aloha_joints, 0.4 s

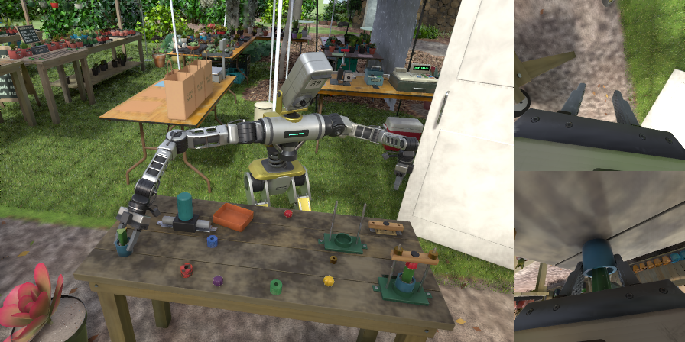R joints 113 94 -126 68 -106 43 -149, 384 -755 839, 42 -45 -79, 73 69 0, 52. L joints -25 69 36 116 77 -106 52, 300 460 853, 0 0 -100, -63 78 0, 50. Torso joints 323. Base. Camera 1367 -601 1641, -83 28 -48, 30 95 3
[-0.435, 1.206, 0.631, 2.021, 1.339, -1.855, 0.910, 0.46, 1.969, 1.636, -2.198, 1.185, -1.842, 0.742, -2.600, 0.48, 0.323, 0.000, 0.000, 0.000]

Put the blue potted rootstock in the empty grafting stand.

[-0.436, 1.205, 0.632, 2.021, 1.338, -1.855, 0.908, 0.46, 2.021, 1.675, -2.051, 1.244, -1.910, 0.918, -2.636, 0.45, 0.323, 0.000, 0.000, 0.000]
